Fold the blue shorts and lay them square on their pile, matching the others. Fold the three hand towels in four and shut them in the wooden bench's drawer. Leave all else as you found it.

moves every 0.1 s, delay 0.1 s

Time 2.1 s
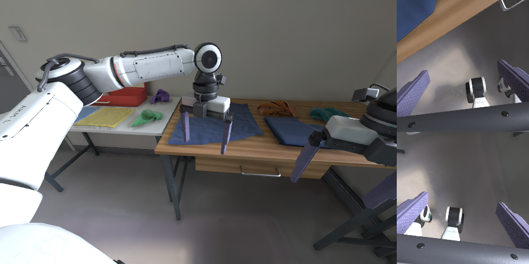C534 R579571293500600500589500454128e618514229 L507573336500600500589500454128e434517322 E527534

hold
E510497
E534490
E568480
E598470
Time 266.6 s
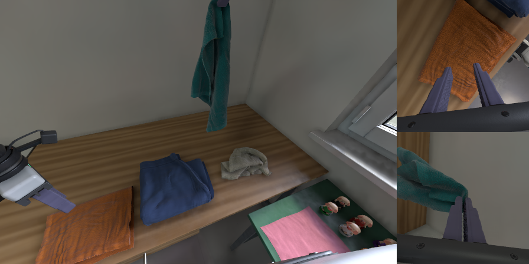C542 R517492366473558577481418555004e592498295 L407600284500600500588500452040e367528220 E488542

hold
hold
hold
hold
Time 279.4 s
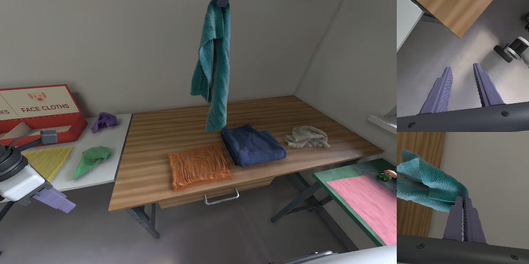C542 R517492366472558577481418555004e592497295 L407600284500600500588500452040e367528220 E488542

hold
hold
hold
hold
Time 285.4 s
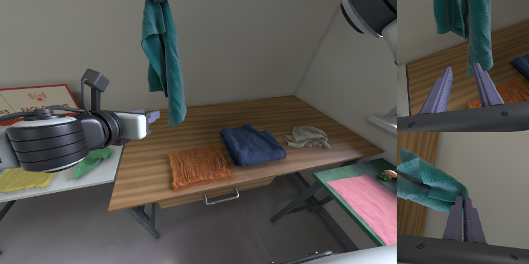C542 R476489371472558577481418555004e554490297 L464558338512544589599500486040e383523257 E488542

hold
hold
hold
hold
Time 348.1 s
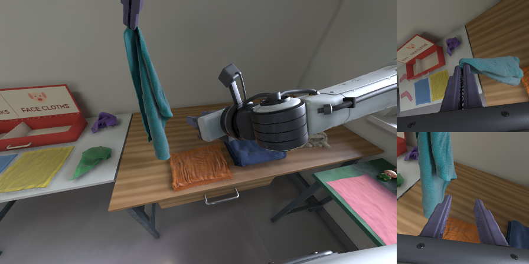C542 R500560334457550575587500550043e602510296 L461502352450572548583556503003e455478260 E488542

L501499502495512511500
L501499502495512511500
L500499501495512512500
L500499502495512512500
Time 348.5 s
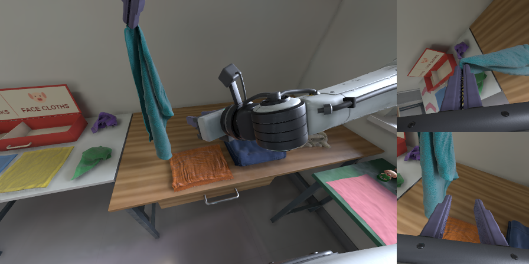C542 R500560334457550575587500550043e602510296 L461502353446567552571569485003e454476259 E488542

L501498502495512511500
L501498502495512511500
L501499502495512512500
L501499502496511512500
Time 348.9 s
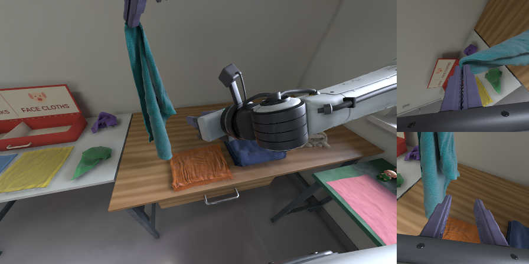C542 R500560334457550575587500550043e602510296 L461501354445561557553578467003e452475258 E488542

L500499501497509509500
L500499501497507506500
hold
hold
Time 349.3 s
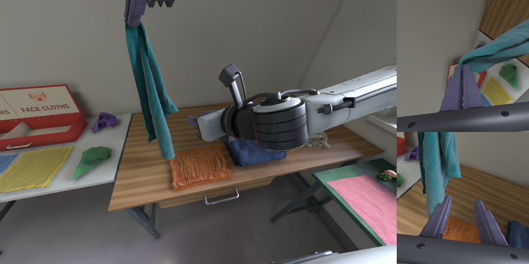C542 R500560334457550575587500550043e602510296 L461501354445557561538582458003e450474257 E488542

hold
hold
hold
hold
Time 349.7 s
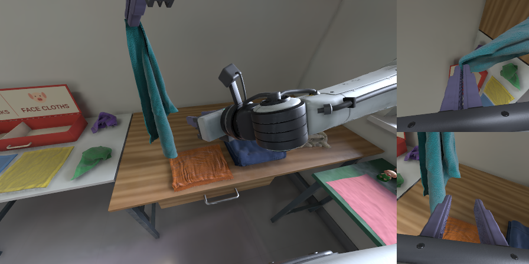C542 R500560334457550575587500550043e602510296 L461501354445557561539582458003e450474257 E488542

hold
hold
hold
hold
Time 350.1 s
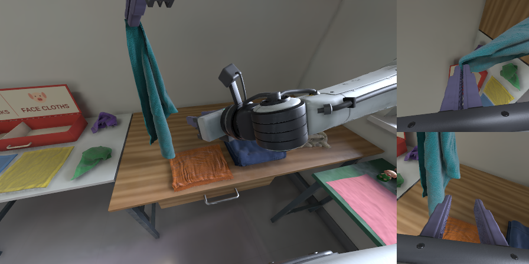C542 R500560334457550575587500550043e602510296 L461501354445557561539582458003e450474257 E488542

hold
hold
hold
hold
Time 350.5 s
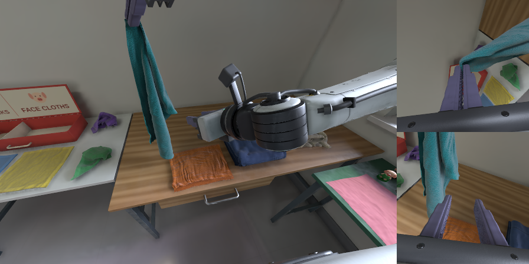C542 R500560334457550575587500550043e602510296 L461501354445557561539582458003e450474257 E488542

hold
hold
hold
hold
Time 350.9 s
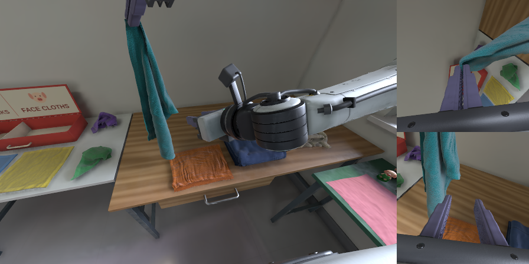C542 R500560334457550575587500550043e602510296 L462501354445557561539582458003e450474257 E488542

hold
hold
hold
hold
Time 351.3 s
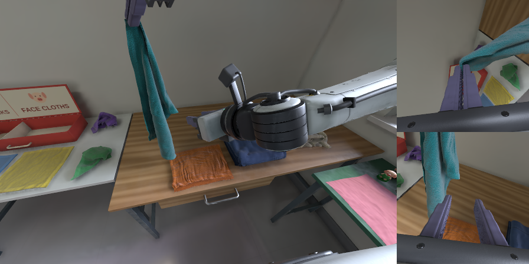C542 R500560334457550575587500550043e602510296 L461501354445557561539582458003e450474257 E488542

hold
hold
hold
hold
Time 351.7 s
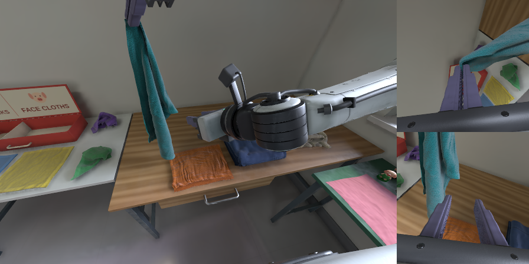C542 R500560334457550575587500550043e602510296 L461501354445557561539582458003e450474257 E488542

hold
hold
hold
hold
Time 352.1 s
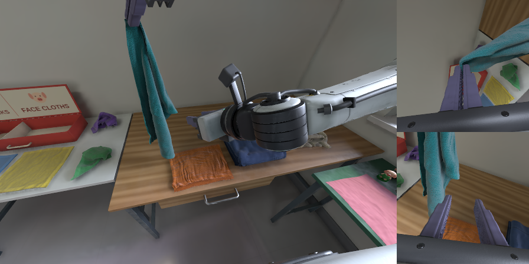C542 R500560334457550575587500550043e602510296 L461501354445557561539582458003e450474257 E488542

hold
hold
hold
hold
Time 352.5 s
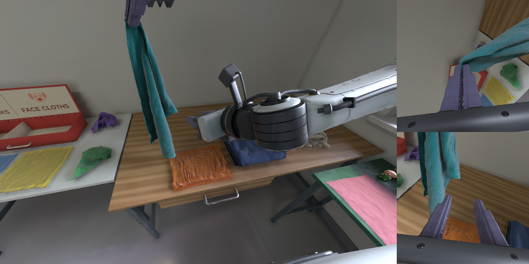C542 R500560334457550575587500550043e602510296 L461501354445557561539582458003e450474257 E488542

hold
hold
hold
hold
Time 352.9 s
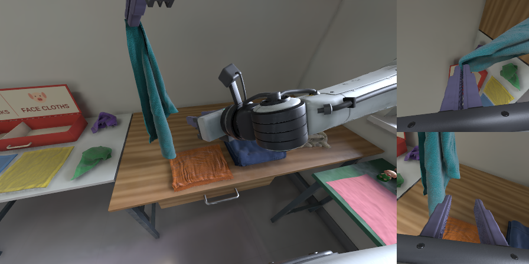C542 R500560334457550575587500550043e602510296 L461501354445557561539582458003e450474257 E488542

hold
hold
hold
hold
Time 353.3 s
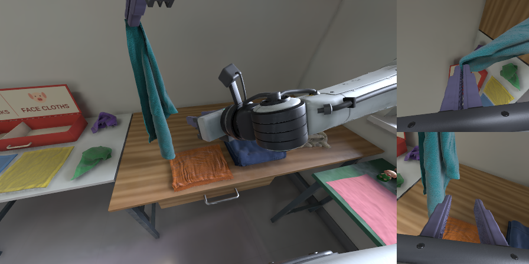C542 R500560334457550575587500550043e602510296 L461501354445557561539582458003e450474257 E488542

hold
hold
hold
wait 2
L500499501499503503500
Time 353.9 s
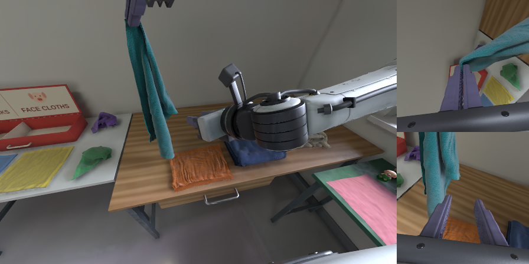C542 R500560334457550575587500550043e602510296 L461501354445557561539582458003e450474257 E488542

L500498503498506507500
L499497505497509510500
L499496506495510512500
L499496507495511513500
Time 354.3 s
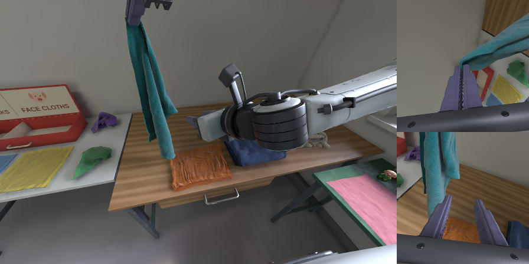C542 R500560334457550575587500550043e602510296 L461500356445554564525584451003e449473256 E488542

L500497508495512513500
L499496507495512513500
L499495507496512513500
L499496506496511513500e496497496
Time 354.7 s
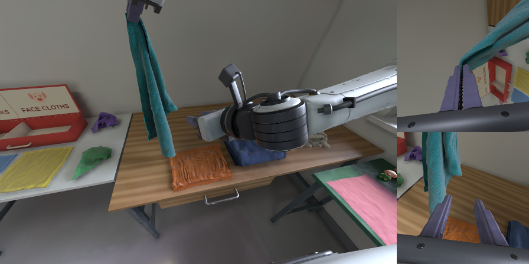C542 R500560334457550575587500550043e602510296 L461498359447548570499582443003e446473256 E488542

L500497507495511513500e497497496
L501497507495512513500
L500497507495512513500
L499498507495511513500
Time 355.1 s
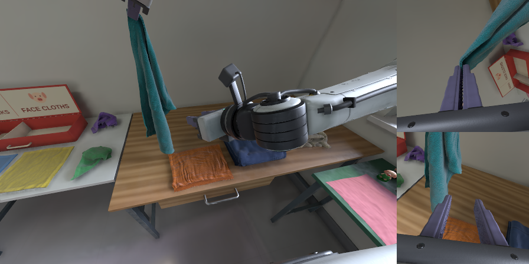C542 R500560334457550575587500550043e602510296 L461497362451543576472575440003e444472255 E488542

L500499507495511513500
L500499507496510514500
L500499507496509515500
L500500507496508515500
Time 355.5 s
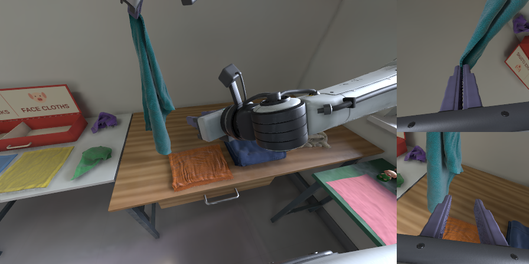C542 R500560334457550575587500550043e602510296 L461497365454539580449562441003e442472255 E488542

L500500507496508515500e502500499
L500501507497508515500
L500501507497508516500e496502503
L500501507496508516500e491505507
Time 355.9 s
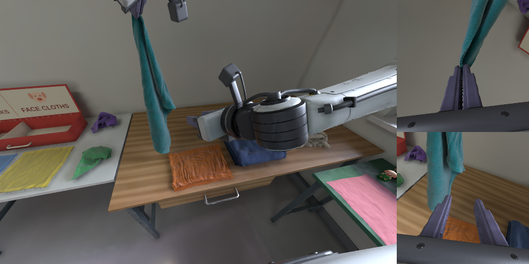C542 R500559334457550575587500550043e602510296 L461497368456533584429545445003e441472255 E488542

L500502508496508515500
L500502508496508515500
L500501507496508516500
L501502506496508516500
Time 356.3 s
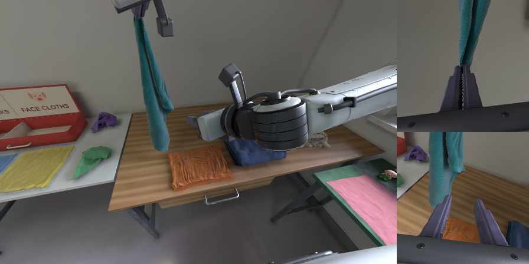C542 R500559334457550575587500550043e602510296 L461497372459528587415522453003e439474257 E488542

L501502507497508515500
L501502506497506512500
L501501504498504508500
L501500501499502504500
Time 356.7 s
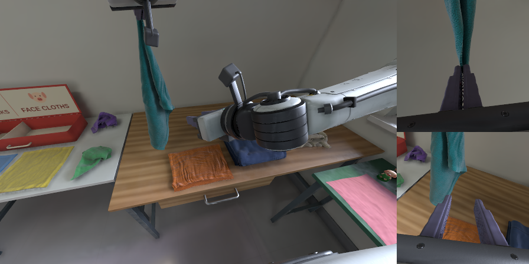C542 R500559334457550575587500550043e602510296 L461498374463524590408502461003e438474257 E488542

L500500500
hold
hold
hold
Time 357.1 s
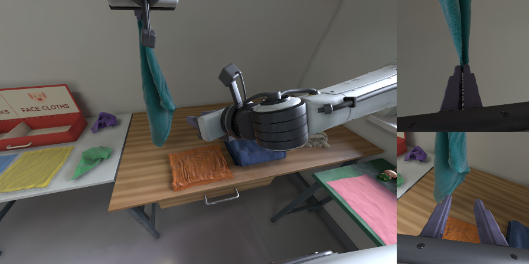C542 R500559334457550575587500550043e602510296 L461498374463524590407500462003e438474257 E488542

hold
hold
hold
hold
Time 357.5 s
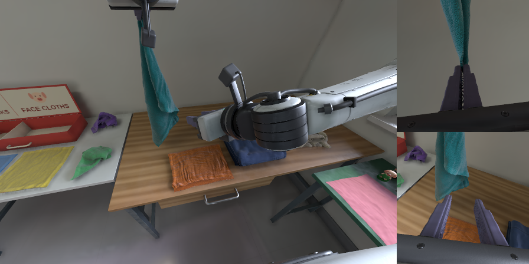C542 R500559334457550575587500550043e602510296 L461498374463524590407500462003e438474257 E488542

hold
hold
hold
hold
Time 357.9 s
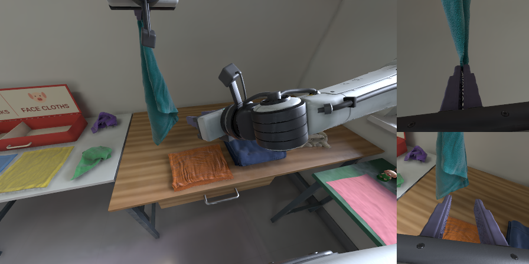C542 R500559334457550575587500550043e602510296 L461498374463524590407500462003e438474257 E488542

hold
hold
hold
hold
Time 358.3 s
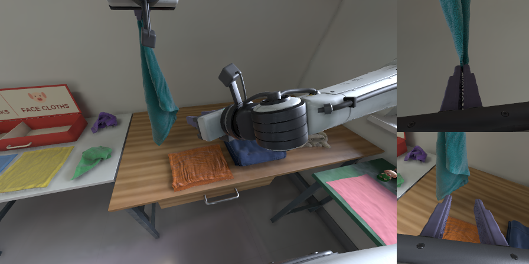C542 R500559334457550575587500550043e602510296 L461498374463524590407500462003e438474257 E488542

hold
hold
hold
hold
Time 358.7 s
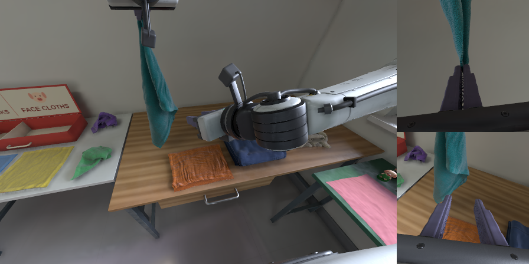C542 R500559334457550575587500550043e602510296 L461498374463524590407500462003e438474257 E488542

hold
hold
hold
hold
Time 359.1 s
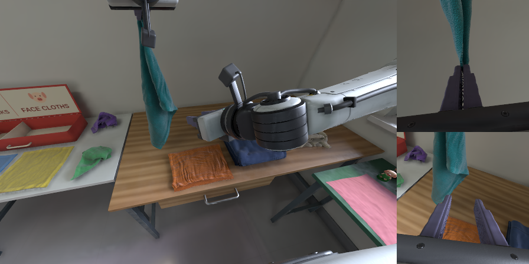C542 R500559334457550575587500550043e602510296 L461498374463524590407500462003e438474257 E488542

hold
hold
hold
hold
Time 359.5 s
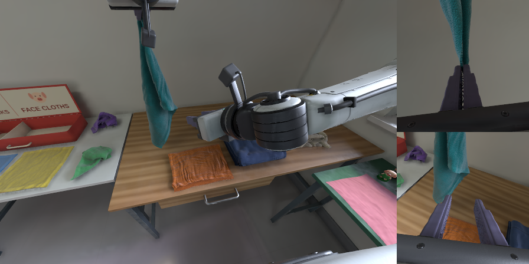C542 R500559334457550575587500550043e602510296 L461498374463524590407500462003e438474257 E488542

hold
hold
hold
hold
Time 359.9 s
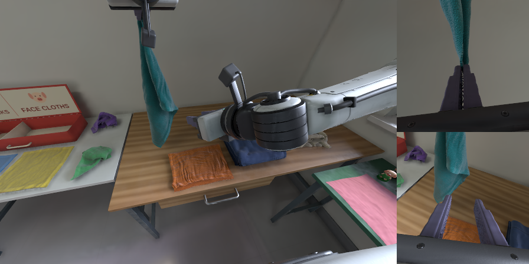C542 R500559334457550575587500550043e602510296 L461498374463524590407500462003e438474257 E488542

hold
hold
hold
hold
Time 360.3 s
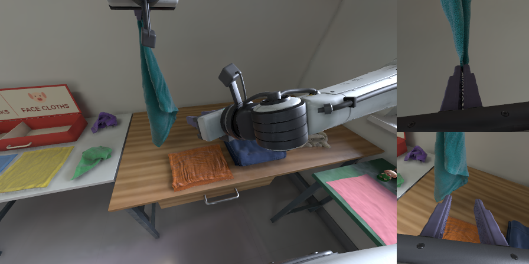C542 R500559334457550575587500550043e602510296 L461498374463524590407500462003e438474257 E488542

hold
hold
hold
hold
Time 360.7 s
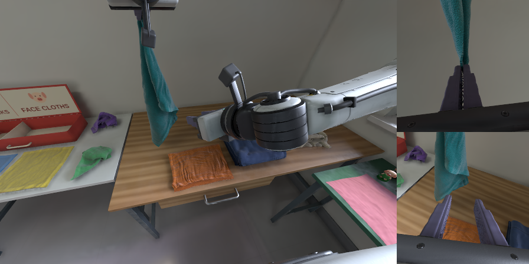C542 R500559334457550575587500550043e602510296 L461498374463524590407500462003e438474257 E488542

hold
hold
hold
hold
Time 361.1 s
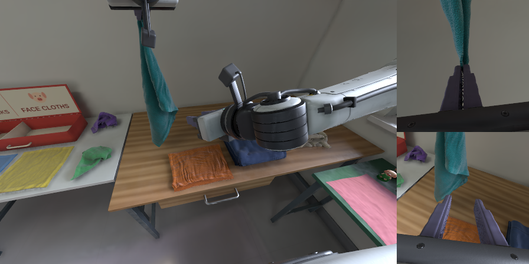C542 R500559334457550575587500550043e602510296 L461498374463524590407500462003e438474257 E488542

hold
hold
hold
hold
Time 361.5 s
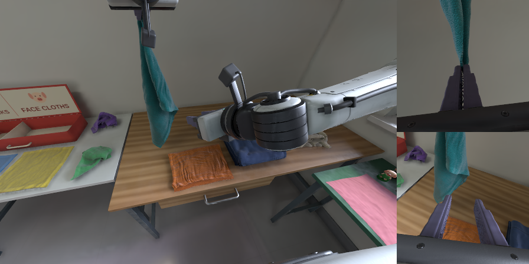C542 R500559334457550575587500550043e602510296 L461498374463524590407500462003e438474257 E488542

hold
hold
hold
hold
